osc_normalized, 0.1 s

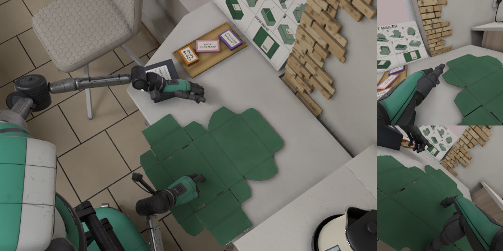R 446 -39 739, 15 2 -99, 99 6 15, 96, tips 15 -13 123, 24 105 124, 7 106 125, -10 41 66, -21 39 60. L 621 193 769, 6 -49 -87, -98 13 -14, 0, tips 65 -96 80, 23 -80 105, 5 -84 111, -13 -78 106, -32 -68 91. Base. Camera 292 -386 2041, 20 37 -90, 82 -56 -5

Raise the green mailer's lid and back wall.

[0.000, 0.004, -0.008, 0.007, -0.095, 0.001, -1.00, 0.000, 0.000, 0.000, 0.000, 0.000, 0.000, 0.000, 0.000, 0.000, 0.000, 0.000, 0.000, 0.000, 0.000, 0.000, 0.085, -0.020, -0.025, -0.067, 0.040, -0.009, 1.00, 0.000, 0.000, 0.000, 0.000, 0.000, 0.000, 0.000, 0.000, 0.000, 0.000, 0.000, 0.000, 0.000, 0.000, 0.000, 0.000, 0.000, 0.000]
